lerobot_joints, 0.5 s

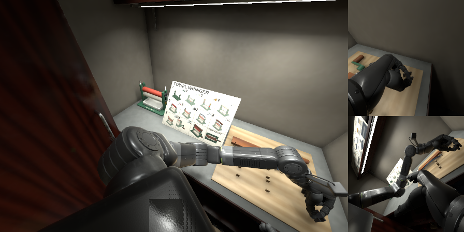R joints -31 12 -3 139 -87 58 -162, 198 -22 182, -28 96 6, 96 27 3, 96, tips 15 -12 123, 21 106 124, 4 106 125, -13 107 122, -28 104 102. L joints 42 11 -43 88 48 -63 35, 497 -79 78, -21 -53 -82, -93 37 0, 7, tips 15 -30 124, 15 -61 125, 7 -44 66, -9 -41 58, -21 -40 53. Torso joints 387. Base. Head 63 41. Camera 28 74 587, 34 67 -66, 89 -45 0
{"right_j1.pos": -31.2, "right_j2.pos": 12.1, "right_j3.pos": -2.6, "right_j4.pos": 139.0, "right_j5.pos": -86.5, "right_j6.pos": 57.9, "right_j7.pos": -162.2, "right_grip.pos": 100, "right_thumb_x.pos": 15.0, "right_thumb_y.pos": -12.0, "right_thumb_z.pos": 123.1, "right_index_x.pos": 21.1, "right_index_y.pos": 105.7, "right_index_z.pos": 124.2, "right_middle_x.pos": 4.0, "right_middle_y.pos": 106.3, "right_middle_z.pos": 125.3, "right_ring_x.pos": -12.5, "right_ring_y.pos": 106.7, "right_ring_z.pos": 121.6, "right_little_x.pos": -28.1, "right_little_y.pos": 104.4, "right_little_z.pos": 102.2, "left_j1.pos": 41.6, "left_j2.pos": 11.0, "left_j3.pos": -43.1, "left_j4.pos": 88.1, "left_j5.pos": 48.2, "left_j6.pos": -63.4, "left_j7.pos": 34.9, "left_grip.pos": 8, "left_thumb_x.pos": 15.2, "left_thumb_y.pos": -30.4, "left_thumb_z.pos": 124.1, "left_index_x.pos": 15.4, "left_index_y.pos": -60.9, "left_index_z.pos": 125.4, "left_middle_x.pos": 6.9, "left_middle_y.pos": -44.4, "left_middle_z.pos": 66.4, "left_ring_x.pos": -9.4, "left_ring_y.pos": -40.7, "left_ring_z.pos": 58.0, "left_little_x.pos": -21.1, "left_little_y.pos": -39.9, "left_little_z.pos": 53.1, "t1.pos": 387.4, "forward.pos": 0.0, "left.pos": 0.0, "turn_left.pos": 0.0, "pan.pos": 63.0, "tilt.pos": 41.3}

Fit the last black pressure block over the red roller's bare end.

{"right_j1.pos": -31.2, "right_j2.pos": 12.1, "right_j3.pos": -2.7, "right_j4.pos": 139.0, "right_j5.pos": -86.6, "right_j6.pos": 57.9, "right_j7.pos": -162.2, "right_grip.pos": 100, "right_thumb_x.pos": 14.9, "right_thumb_y.pos": -12.0, "right_thumb_z.pos": 123.1, "right_index_x.pos": 21.1, "right_index_y.pos": 105.6, "right_index_z.pos": 124.2, "right_middle_x.pos": 3.9, "right_middle_y.pos": 106.3, "right_middle_z.pos": 125.3, "right_ring_x.pos": -12.6, "right_ring_y.pos": 106.7, "right_ring_z.pos": 121.6, "right_little_x.pos": -28.2, "right_little_y.pos": 104.3, "right_little_z.pos": 102.2, "left_j1.pos": 40.9, "left_j2.pos": 12.4, "left_j3.pos": -40.9, "left_j4.pos": 91.6, "left_j5.pos": 44.4, "left_j6.pos": -62.9, "left_j7.pos": 39.5, "left_grip.pos": 0, "left_thumb_x.pos": 17.0, "left_thumb_y.pos": -49.8, "left_thumb_z.pos": 117.2, "left_index_x.pos": 18.5, "left_index_y.pos": -42.0, "left_index_z.pos": 118.0, "left_middle_x.pos": 6.9, "left_middle_y.pos": -45.5, "left_middle_z.pos": 62.4, "left_ring_x.pos": -10.4, "left_ring_y.pos": -41.9, "left_ring_z.pos": 56.7, "left_little_x.pos": -21.4, "left_little_y.pos": -41.5, "left_little_z.pos": 50.7, "t1.pos": 387.4, "forward.pos": 0.0, "left.pos": 0.0, "turn_left.pos": 0.0, "pan.pos": 63.0, "tilt.pos": 41.3}
